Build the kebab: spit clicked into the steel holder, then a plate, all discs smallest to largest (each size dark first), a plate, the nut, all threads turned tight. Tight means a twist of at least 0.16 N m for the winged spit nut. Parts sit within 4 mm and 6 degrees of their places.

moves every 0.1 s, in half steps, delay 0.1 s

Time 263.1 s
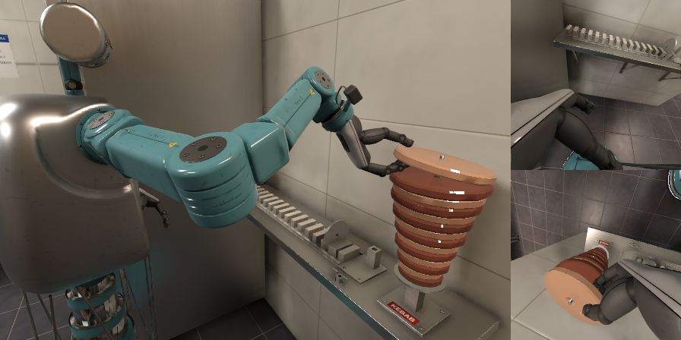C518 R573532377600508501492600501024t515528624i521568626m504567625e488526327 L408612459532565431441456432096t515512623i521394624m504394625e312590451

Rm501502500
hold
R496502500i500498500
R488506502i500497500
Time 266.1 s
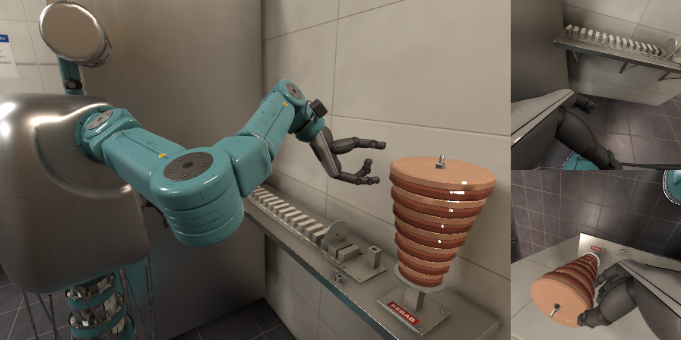C518 R561537380600508501492600501045t515508627i519590628m505546602e484530324 L408612459532565431441456432096t515512623i521394624m504394625e311590451

Rm501499491
Rm500500495
hold
hold
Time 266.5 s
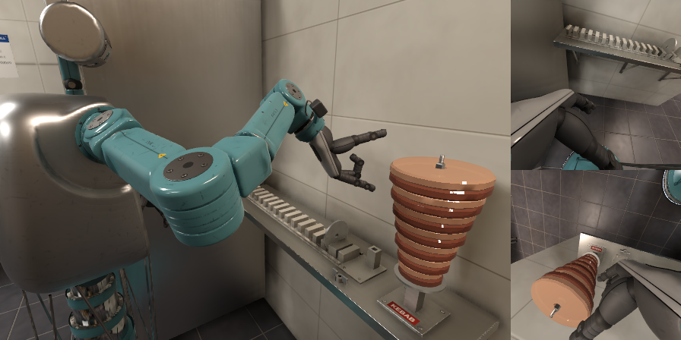C518 R561537380600508501492600501069t515488623i516604624m506543577e484530324 L408612459532565431441456432096t515512623i521394624m504394625e311590451

hold
R498504506t500503501i499498501
R494530534506508507500t500510501i499493501
R489558565510514513500t500515501i499488501
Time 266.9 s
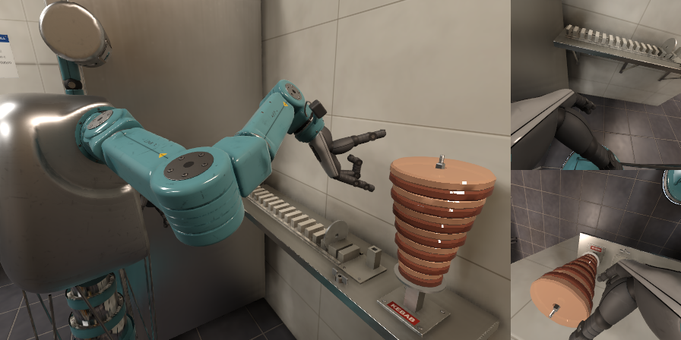C518 R560538381600508500492600502068t515489623i515602625m506544574e484530324 L408612459532565431441456432096t515512623i521394624m504394625e311590451

R487574580513518516500t500513500i500487500
R486576579516518518500t500511500i500489500
R487572571520518519500t500512500i500490500
R488566562525516522500t500514500i500489500
